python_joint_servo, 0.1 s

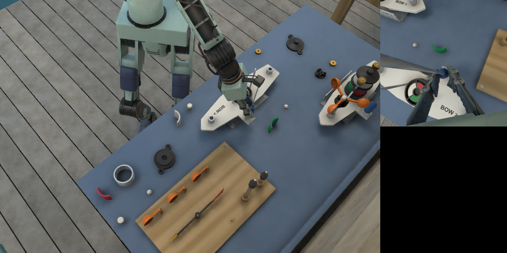R joints -17 31 31 114 9 21 -56, 355 424 104, 1 44 -90, 100 1 1, 23. Torso joints 378. Base. Camera 926 315 1004, -46 -8 -88, -17 99 0
arm.servo_j([-0.303, 0.543, 0.547, 1.987, 0.149, 0.362, -0.977])
arm.gripper.move(0.023)
torso.move(0.378)
base.move(0.000, 0.000, 0.000)

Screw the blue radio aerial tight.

arm.servo_j([-0.568, 0.460, 0.310, 2.055, 0.187, 0.248, -0.611])
arm.gripper.move(0.013)
